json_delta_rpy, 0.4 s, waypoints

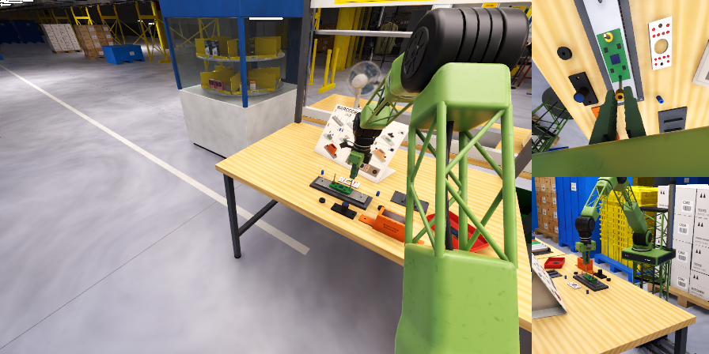R 888 151 105, 0 0 -100, 95 -30 0, 13. Base. Camera 22 226 666, 76 29 -58, 35 -93 0

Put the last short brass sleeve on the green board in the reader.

{"arm": {"position": {"x": 0.3, "y": -1.1, "z": -17.5}, "rotation": {"roll": 0.0, "pitch": -0.1, "yaw": 0.0}, "grip": 0.09}, "base": {"forward": 0.0, "left": -0.2, "turn_left": 0.0}}
